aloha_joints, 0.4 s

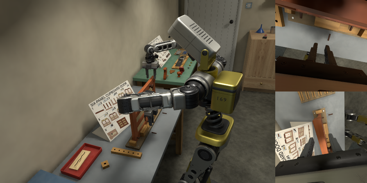R joints 109 31 -103 87 -73 88 -48, 485 -133 332, 0 0 -100, -98 -21 0, 45. L joints 85 35 -111 117 76 -71 97, 346 112 127, 0 0 -100, 20 -98 0, 23. Torso joints 468. Base. Camera -253 991 947, 54 -69 -48, -81 -57 -9
[1.491, 0.618, -1.933, 2.043, 1.318, -1.243, 1.684, 0.21, 1.907, 0.534, -1.795, 1.524, -1.275, 1.537, -0.831, 0.41, 0.468, 0.000, 0.000, 0.000]

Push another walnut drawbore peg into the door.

[1.315, 0.445, -1.972, 1.855, 1.177, -1.167, 1.745, 0.24, 1.861, 0.539, -1.816, 1.547, -1.317, 1.486, -0.815, 0.41, 0.468, 0.000, 0.000, 0.000]
